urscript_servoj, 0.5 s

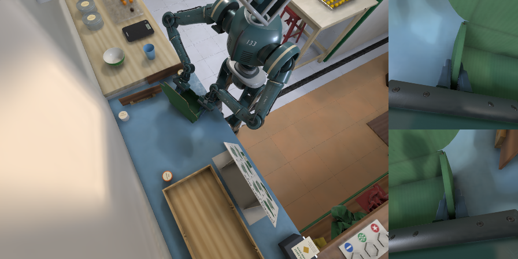R joints 70 48 -114 118 13 -61 95, 447 -177 30, 63 6 -78, 11 -99 2, 9. L joints 45 23 -88 111 5 -93 93, 416 46 35, 65 8 -76, 12 -99 0, 10. Torso joints 489. Base. Camera 778 457 1129, -23 -30 -93, -79 62 0
servoj([1.2247, 0.8402, -1.9893, 2.0528, 0.2285, -1.0573, 1.6524]) # right
rq_move(234) # right
servoj([0.7812, 0.3933, -1.5392, 1.9409, 0.0862, -1.6266, 1.6297]) # left
rq_move(232) # left
set_torso([0.489])
set_base([0.000, 0.000, 0.0000])

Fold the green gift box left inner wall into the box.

servoj([1.2173, 0.8389, -1.9932, 2.0473, 0.2141, -1.0539, 1.6553]) # right
rq_move(255) # right
servoj([0.7612, 0.3922, -1.5466, 1.9024, 0.0752, -1.5831, 1.6386]) # left
rq_move(234) # left
set_torso([0.488])
